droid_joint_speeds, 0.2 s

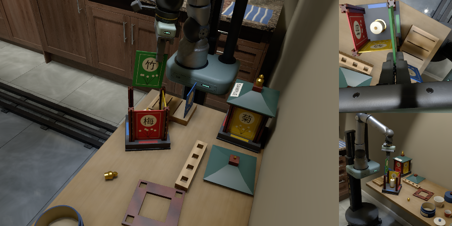R joints 35 4 43 108 -10 67 70, 458 18 286, 5 -10 -99, -85 -52 1, 2. Torso joints 496. Camera 1120 321 686, -71 -27 -65, -41 91 8

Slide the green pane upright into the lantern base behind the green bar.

[0.00, 0.02, -0.01, 0.05, 0.03, -0.07, -0.01, 1.00, 0.000]
